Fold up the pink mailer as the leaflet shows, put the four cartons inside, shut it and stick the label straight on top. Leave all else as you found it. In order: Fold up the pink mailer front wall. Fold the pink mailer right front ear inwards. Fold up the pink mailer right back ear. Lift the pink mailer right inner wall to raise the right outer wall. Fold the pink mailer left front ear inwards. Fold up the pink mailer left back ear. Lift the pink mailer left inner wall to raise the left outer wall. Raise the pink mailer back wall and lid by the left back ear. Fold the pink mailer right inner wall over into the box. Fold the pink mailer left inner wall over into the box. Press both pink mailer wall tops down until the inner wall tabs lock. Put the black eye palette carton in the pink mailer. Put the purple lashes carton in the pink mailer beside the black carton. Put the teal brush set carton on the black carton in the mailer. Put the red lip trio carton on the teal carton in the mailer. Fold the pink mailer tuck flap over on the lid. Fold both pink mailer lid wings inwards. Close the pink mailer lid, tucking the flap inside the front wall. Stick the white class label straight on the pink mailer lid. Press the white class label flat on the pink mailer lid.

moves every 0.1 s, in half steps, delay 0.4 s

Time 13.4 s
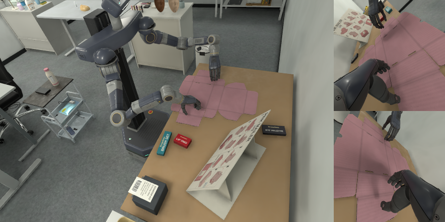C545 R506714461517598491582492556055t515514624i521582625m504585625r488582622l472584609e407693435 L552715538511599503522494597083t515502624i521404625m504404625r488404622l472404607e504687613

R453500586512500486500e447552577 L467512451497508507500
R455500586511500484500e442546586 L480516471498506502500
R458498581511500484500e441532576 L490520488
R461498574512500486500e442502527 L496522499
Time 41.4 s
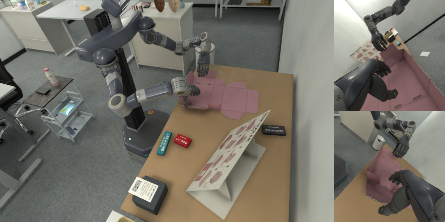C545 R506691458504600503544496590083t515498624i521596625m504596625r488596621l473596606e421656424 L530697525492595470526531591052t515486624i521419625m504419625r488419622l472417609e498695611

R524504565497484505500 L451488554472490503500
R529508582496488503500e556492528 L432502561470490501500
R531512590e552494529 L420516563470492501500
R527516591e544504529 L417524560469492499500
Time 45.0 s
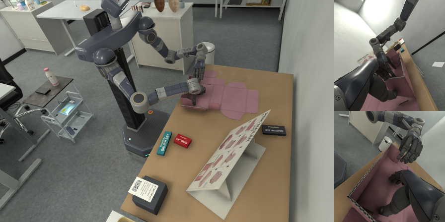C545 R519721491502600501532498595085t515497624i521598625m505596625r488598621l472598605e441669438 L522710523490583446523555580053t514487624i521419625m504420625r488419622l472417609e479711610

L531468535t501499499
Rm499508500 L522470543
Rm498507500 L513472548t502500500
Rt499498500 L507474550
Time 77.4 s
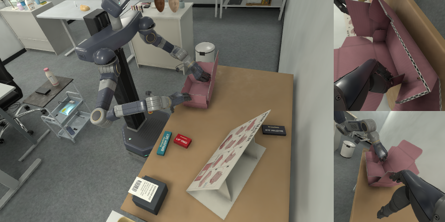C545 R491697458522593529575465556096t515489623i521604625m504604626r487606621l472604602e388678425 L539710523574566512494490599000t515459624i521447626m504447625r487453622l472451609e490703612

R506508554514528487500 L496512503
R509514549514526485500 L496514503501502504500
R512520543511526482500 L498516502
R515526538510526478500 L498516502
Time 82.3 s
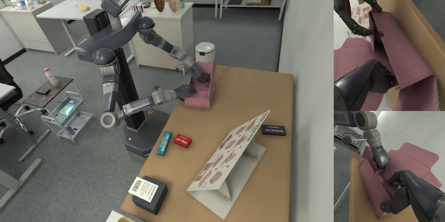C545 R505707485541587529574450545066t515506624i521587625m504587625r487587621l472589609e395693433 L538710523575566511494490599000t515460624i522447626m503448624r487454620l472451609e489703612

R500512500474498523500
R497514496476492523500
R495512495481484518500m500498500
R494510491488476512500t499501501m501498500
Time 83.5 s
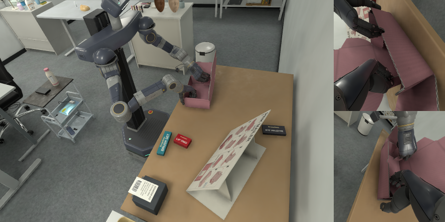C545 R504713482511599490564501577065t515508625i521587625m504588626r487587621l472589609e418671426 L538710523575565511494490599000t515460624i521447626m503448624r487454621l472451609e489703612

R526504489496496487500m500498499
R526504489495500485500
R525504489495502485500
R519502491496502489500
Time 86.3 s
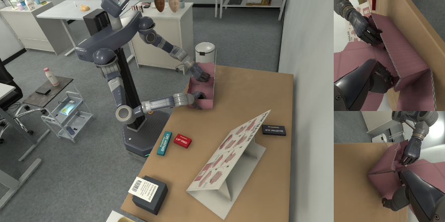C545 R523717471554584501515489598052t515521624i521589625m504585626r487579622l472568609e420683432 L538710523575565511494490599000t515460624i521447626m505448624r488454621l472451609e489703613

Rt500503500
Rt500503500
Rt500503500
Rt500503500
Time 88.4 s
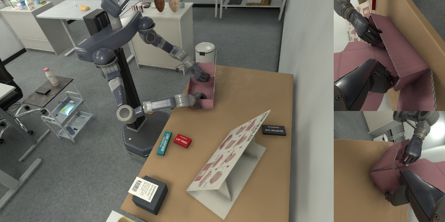C545 R524718470554584501513490599026t515540622i521582626m504579625r487576622l473582610e421683432 L538710523575565511494490599000t515460624i521447626m503448624r488454621l472451609e489703612

Lt501474488i498522489m501506497r499493503
R503500508r500502500 Lt500489496i499510496m500502499r499497502
R507502505502498500500 Lt500501500i500499500m500499500r500499500
Lt500502500i500498500m500498500r500498500l500498500
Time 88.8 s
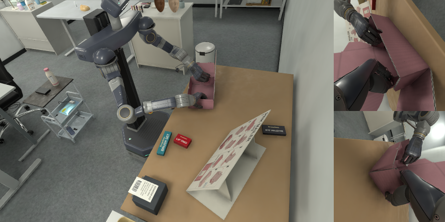C545 R524718470554584501513490599025t515540622i521582626m504579625r487578621l472583610e422682432 L538710523575565511494490599000t515460624i521447626m503448624r488454621l472451609e489703613

R503500506500498500500t504522489r500499500 Lt500503500i500497500m500497500r499496501l500496500
Rr500496500 L491500504t500503500i500496500m500496500r499496501l500495500
L479484506t500510500i500487500m500489501r498479503l500485500
Rt504522490i499483497m500492498r500499500 L473466507t500517500i500483500m500484501r500467502l500480500
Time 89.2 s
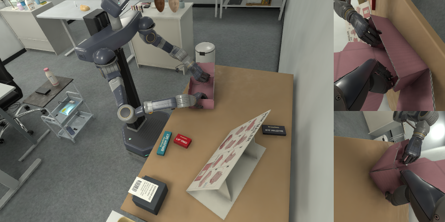C545 R525718469554584502512490599025t515541622i521582626m504579625r487578621l472583610e422682432 L538711523575566511494490599000t516462624i521446626m503447624r488455620l472451609e489703613

Rr500502500 L471454507t500523500i500482499m500482501r499469500l500475500
Rt503516493i499486498m500493498l500501500 L470448512500500502500t500520500i500481499m500481501r502483500l498479500
Rt502512496i500489499m500495499r500501500 L470444516498502502500m501485500r501490499l501487500
Rr500498500 L478448524496504511500
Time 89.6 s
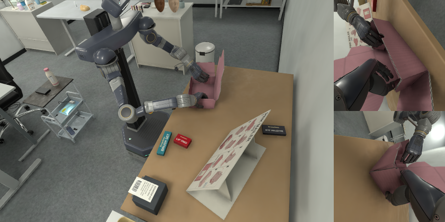C545 R526718470554584503511490599024t515542622i521582626m504579625r487576621l472583610e423682433 L536708524573567511495489599016t515469624i521437626m503439624r486442622l472439610e490703612

R498500500l500501500 L488458533493508520500l502497499
L499468539491512526500m500499500r500499500
L504474544489512528500e491486538
Rt503514495i499488499m500494499 L506476544489514530500l500499500
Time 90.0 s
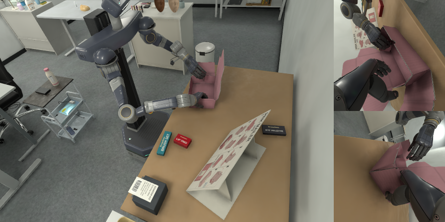C545 R525718470554584502511490599025t515541622i521582625m504579625r487577621l472584610e423682433 L529697527572569509496491599060t515491625i521415625m504417625r487416622l471414610e494700611

Rt503517493i499486498m501493498 L508478543488514533500
L508478541488514533500
Rt503516493 L506478544488514533500
Rt503514495i500487499m500494499 L507482550488512533500
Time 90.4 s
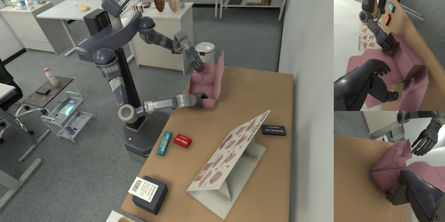C545 R525718470554584502512490599025t514541623i521582625m504579625r487576621l472585610e423682433 L529690535557582498506498600062t515492624i521414625m504415625r487414621l473412609e494696618

Rt503517492i500486498m500493498 L510490555488512533500
Rt504520491i500484498m500492498r500499500 L512498565486508533500
L513506573486504533500
Rt503513495i499488499m500494499 L514512575488504533500e483500517
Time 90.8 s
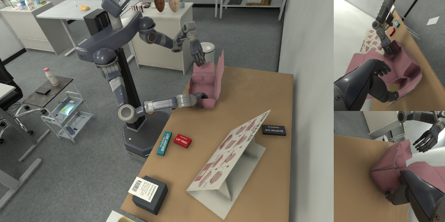C545 R525718470554584502512490599024t514542622i521582625m504579625r487576621l472585610e423682433 L530686544534593485516510598062t515492624i521414625m504415625r487414621l473412609e492694623

L515518572489504530500e486490525
Rt503511496l500501500 L514532565494502521500e481490530
Rt503515494i500487498 L509546551496502513500e477502518
Rt504518492i500485498m500493499 L503534530e485506507
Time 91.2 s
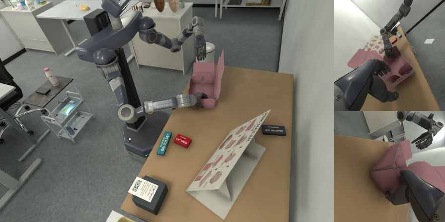C545 R525718470554584502512490599023t515542622i521581625m504579625r487576622l472585610e423682433 L532686559509596473517525595062t515492624i521414625m504415625r487414621l473412609e489695626

Rr500501500 L500512510
hold
Rt504520491i499484497m500492498
Rt503515494i499487498m500494498r500499500
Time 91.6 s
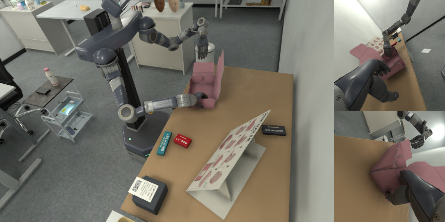C545 R525718470554584502511490599023t514542623i521581625m504578625r487576622l472586610e423682433 L535694571495594467514533593062t515492624i521414625m504415625r487414621l473412609e484695631

Rt503510497i499490499m500495499
Rt503510496 L496498499
R496498499t503512496i500489499m500494499r500498500 L496496499
Rt504516494i500487498
Rt503513495i500488498 L498498498
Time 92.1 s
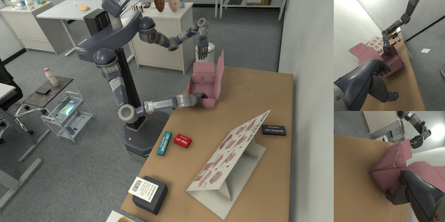C545 R525718470554584502511490599022t514542622i521580625m504578625r487576622l472586610e423683433 L535695572495595468515533593062t515492624i521414625m504415625r487414621l473412609e483695631

Rt503513495
hold
L496502499
L493514497500498500500
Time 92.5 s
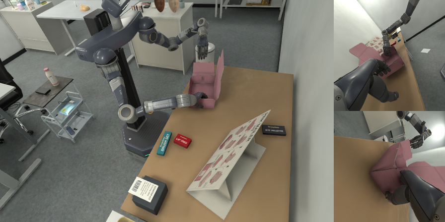C545 R525718470554584502511490599022t515542623i521580625m504578625r487575622l472586610e422682432 L534694572495595468515533593062t515492624i521414625m504415625r487414621l473412609e483695631

L493528495
L493532493500498500500
L492528489500498500500
L492516481
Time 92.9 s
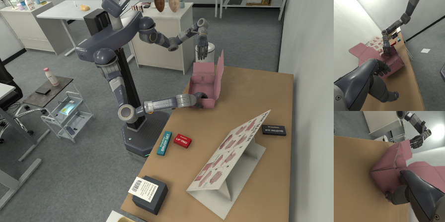C545 R525718470554584502511490599021t515542623i521579625m504577625r487575622l472586610e422682432 L534695572495595468514533593062t515492624i521414625m504415625r487414621l473412609e483695631

L493502471
L491490463498500498500
L490482459496500499500
L489478451492500501500e510500490
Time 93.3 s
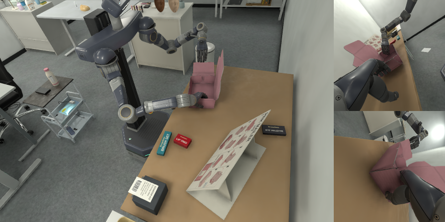C545 R525718470554584502511490599021t515542623i521579625m504577625r487575622l472586610e422682432 L533702570495595468513533594062t515492624i521414625m504415625r487414621l473412609e480699629

L487476441488500502500e510502486
L486480433484500503500e508512478
L484486426480500502500e502520469
L486494423478498502500
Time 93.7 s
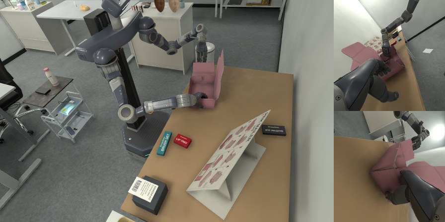C545 R525718470554584502511490599021t515542623i521579625m504577625r487575622l472586610e422682432 L532699561495594466513535593062t515492624i521414625m504415625r487414621l473412609e481701627

L486500425478496502500m500499500
Rt503514495 L488510435480492502500
L491516449484484501500
Rr500499500 L495522462490476500500
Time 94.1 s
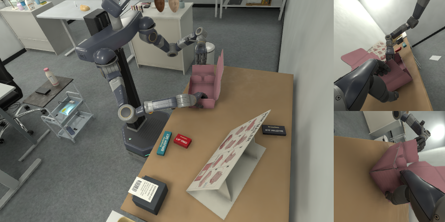C545 R525718470554584502511490599021t515542623i521579625m504577625r487574622l472586610e422682432 L529696545494589454512547588062t515492624i521414625m504415625r487414621l473412609e482703622

L499524472496476499500
R498500500m500494498r500498499 L502526479502488500500
L503526483510500500500
L502524487518510499500e535480514
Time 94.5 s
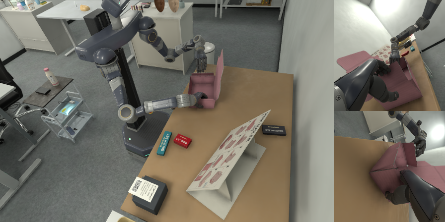C545 R525718470554584502511490599021t515542623i521579625m504577625r487574622l472586610e422682432 L527698532497581442504558581062t515492624i521415625m504414625r487414621l473412609e477710614

L502522489524512496500e548472518
Rt504517493i500487498m500494499r500497500 L504520489527506493500
Rt504520491i500485497m500493498 L504518491531498490500
Rt504523489i499484497m500492498 L505516493530492488500m500501501
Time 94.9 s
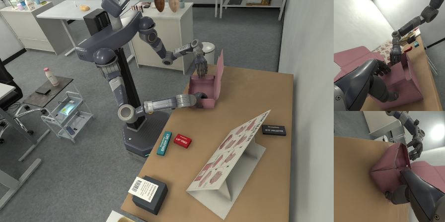C545 R525718470554584502511490599021t515542623i521579625m504577625r487574621l472586610e422682433 L528704527501584445499555584063t515492624i521414625m504414625r487414621l473412609e472714611

Rt504519492i499486498m500493498r500499500 L507516495528490487500
Rt503513495i499490499m501495499 L509516496525486483500
Rt504515494i500488498m501494499 L510514498525484479500
Rt504519492i500486497m500493498 L510514500522484478500i500501500
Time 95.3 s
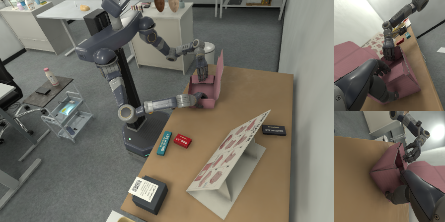C545 R525718470554584502511490599019t515543623i521578625m504576625r487573621l472586610e422682432 L529708526505593464503536593063t515492624i521414625m504414625r487414621l473412609e481708614

Rt503513495i500490498m500495499 L510512500519484480500
Rt503513495i499489498m500494499r500498499 L504506501512490488500m499501499
Le505494503
Rr501497499 L500500502
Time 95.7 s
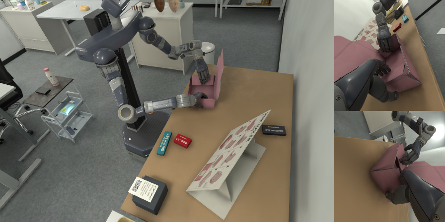C545 R525718470554584502511490599019t515543623i521578625m504576625r487574622l472586610e422683432 L532712526520597484497517598063t515492624i521414625m504414626r487414621l473412609e486705614

Rt503515494i500488498m500494498
Rt504519492i500486498m500492498
Rt504520491i500485497r500497500 Lt500499500r500502500l500502500
Rt503513495i500489498m500494498 L501502504499506494500t500495500m501500500r500505500l500505500
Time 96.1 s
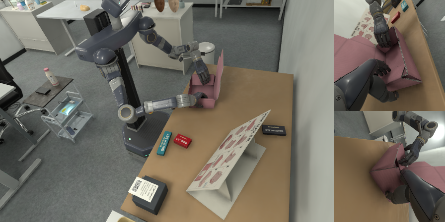C545 R525718470554584502511490599019t515543623i521578625m504576625r487573621l472586610e422682432 L533713526528596492492510599063t515492624i521414625m503414625r487414621l473412609e487705614

Rt503515494i499487498m500493498 L501506506497514486500r500505500l500505500
Rt504519492i499485497 L503508508499518482500t500496500r500505500l500505500
Rt504521490m500492498 L503510508499520482500t500496500r500505500l500505500
L504510509499520482500t499496500i500501500r500505500l500505500
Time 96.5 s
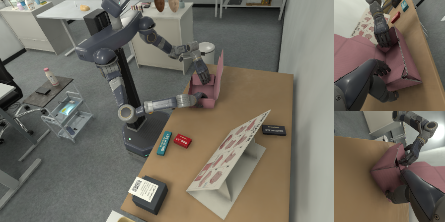C545 R525718470554584502511490599016t515545622i521577625m504575625r488573621l472586610e422682432 L534713526529595492493511599062t515492624i521414625m503415625r487415621l473413609e487704614

Ri500483496m500491497r500495499 L504510509499518482500t499496500r500505500l500505500
L503510508499518482500t500496500r500505500l500505500
L503508508499520482500t500496500r500505500l500505500
L503506508500514488500t500496500r500499500l500505500
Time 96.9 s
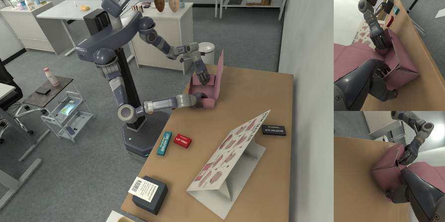C545 R525718470554584502511490599015t515546622i521576625m504575625r488573621l472586610e422682432 L535715527539591486508512599057t516486625i521414625m504415625r487422622l473421609e482706616

Lt500496500l500505500
Lt500496500l500505500
Lt500496500l500505500
Lt500496500l500505500
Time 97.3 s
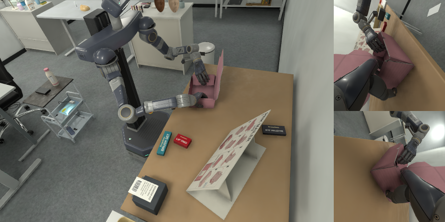C545 R525718470554584502511490599014t515546622i521575625m504574624r487572621l472586610e422682433 L537717529549585478524511597052t515481625i521414625m504415625r487426622l473427609e478708618

Lt500496500l500505500
Lt500496500l500505500
Lt500496500l500505500
Lt500496500l501500500
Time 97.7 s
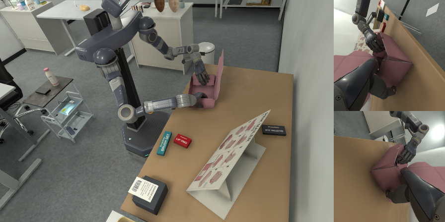C545 R525718470554584502511490599014t515546622i521575625m504574624r487572621l472586610e422682433 L537717529549584478524511596047t515476625i521413625m504415625r487424622l472433609e477708618

Lt500496500l501499500
Lt500497500
Lt500497500
Lt500496499
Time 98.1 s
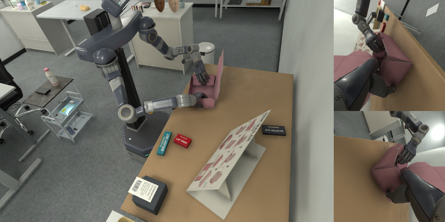C545 R525718470554584502511490599014t515546622i521575625m504574624r487572621l472586610e422682432 L537717529549584478524511596042t515472625i521414625m504415625r487424622l472438610e477708618

Lt500492497i500506500m500502500r500496500l500482500
Lt502481493i500513500m500506500
Lt503471487i499520498m500509499l500486499
Lr500501500l500498499
Lt504476489i499518498m500506499r500504499l500499500
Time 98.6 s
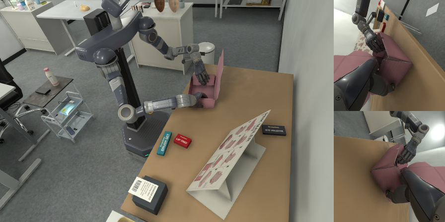C545 R525718470554584502511490599014t515546622i521575625m504574624r487572621l472586610e422682432 L537717529549584478524511596039t515468624i521413625m504415625r487424622l473435610e477708618

Lt505476489i499518497m500506499r500505499l500501500
Ll500501500
Lt505476489i499518497m500506499l500501500
Ll500501500
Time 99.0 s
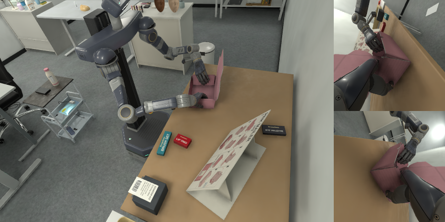C545 R525718469554584502512490599013t515545622i521574625m504572624r488571621l472586610e422682432 L537717529549584479524510597026t514460622i521418625m504421625r487421622l472419609e477708618

Lr500500501
hold
Lr500499500l500501500
R497498505 Lr500498500
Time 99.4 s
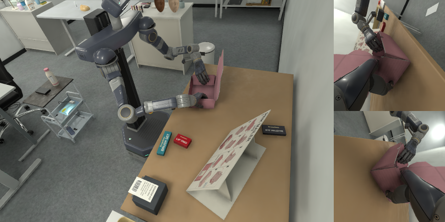C545 R525718469554584502512490599013t515545622i521574625m504572624r488570621l472586610e422682432 L537717530549584479524510597023t514460622i521420625m504422625r487425621l472420609e477708618

L496496501
R498496502 L496496503t506478490r500501500l500501500
R498496500 L499496504t506478490i500518497m500506498r500504499
R498496498 L499496504
R497498496 L499498506i499519497m500507498r500503500l500501500
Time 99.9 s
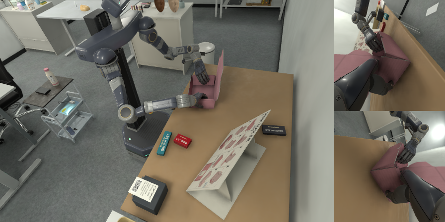C545 R525718469554584502512490599013t515545622i521574625m504572624r488570621l472586610e422682432 L537717530549584479524510597022t514459622i521421625m504423625r487424621l472421609e477708618

R497498496 L499498506
Lt505482492i498519496m500508498r501504500l500501500
R498498498
Rt503518492i499485496m501493498r500496499 L500498502
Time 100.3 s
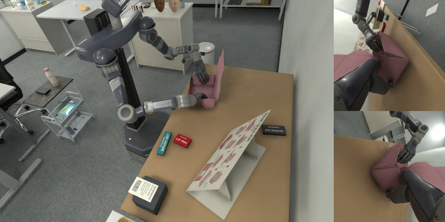C545 R525718469554584502511490599012t515546622i521574625m504572624r487571621l472586610e422682432 L537717530549585478524510596019t515456621i522421625m504423624r487425621l472422609e477708619

hold
R497498496 L501498504
R497498494t504519491r500494498 L501498508
L502498512
